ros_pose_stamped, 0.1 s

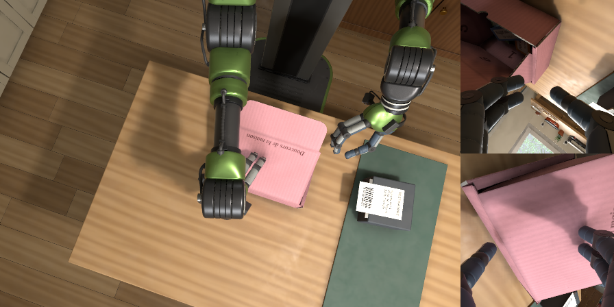R 583 -23 110, -60 19 -78, -76 16 63, 100, tips 0 -60 145, 12 57 146, -12 58 146. L 450 179 141, 67 -40 -63, 2 85 -53, 31, tips 0 24 146, 12 -24 146, -12 -24 147. Base. Camera 693 -31 933, -18 -6 -98, -31 95 0
right_pose: {position: {x: 0.5834, y: -0.0231, z: 0.1095}, orientation: {x: 0.587, y: -0.738, z: -0.277, w: 0.186}}
right_gripper: {position: 0.0999}
right_thumb: {thumb_x: 0.0000, thumb_y: -0.0595, thumb_z: 0.1454}
right_index: {index_x: 0.0115, index_y: 0.0570, index_z: 0.1463}
right_middle: {middle_x: -0.0115, middle_y: 0.0580, middle_z: 0.1464}
left_pose: {position: {x: 0.4505, y: 0.1791, z: 0.1409}, orientation: {x: -0.089, y: 0.897, z: -0.260, w: 0.346}}
left_gripper: {position: 0.0312}
left_thumb: {thumb_x: 0.0000, thumb_y: 0.0244, thumb_z: 0.1456}
left_index: {index_x: 0.0115, index_y: -0.0239, index_z: 0.1462}
left_middle: {middle_x: -0.0115, middle_y: -0.0238, middle_z: 0.1466}
base: {forward: 0.0000, left: 0.0000, turn_left: 0.000}

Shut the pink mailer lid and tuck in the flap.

right_pose: {position: {x: 0.5834, y: -0.0231, z: 0.1086}, orientation: {x: 0.588, y: -0.738, z: -0.276, w: 0.184}}
right_gripper: {position: 0.0985}
right_thumb: {thumb_x: 0.0000, thumb_y: -0.0591, thumb_z: 0.1451}
right_index: {index_x: 0.0115, index_y: 0.0540, index_z: 0.1475}
right_middle: {middle_x: -0.0115, middle_y: 0.0584, middle_z: 0.1464}
left_pose: {position: {x: 0.4426, y: 0.1762, z: 0.1673}, orientation: {x: 0.008, y: 0.929, z: -0.278, w: 0.245}}
left_gripper: {position: 0.0110}
left_thumb: {thumb_x: 0.0000, thumb_y: 0.0124, thumb_z: 0.1456}
left_index: {index_x: 0.0115, index_y: -0.0129, index_z: 0.1462}
left_middle: {middle_x: -0.0115, middle_y: -0.0118, middle_z: 0.1466}
base: {forward: -0.0001, left: -0.0001, turn_left: 0.000}
